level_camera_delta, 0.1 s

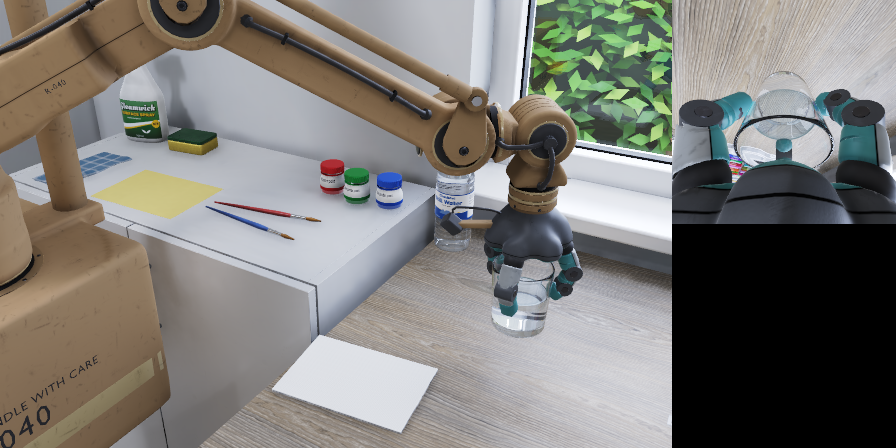R 234 504 786, 0 100 0, 57 0 82, 69, tips 0 -47 119, 40 23 119, -37 21 119. Camera 1353, -1 46 89, 100 3 0

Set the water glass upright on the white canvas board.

R455488486500500501485t500513496i484490494m515490493
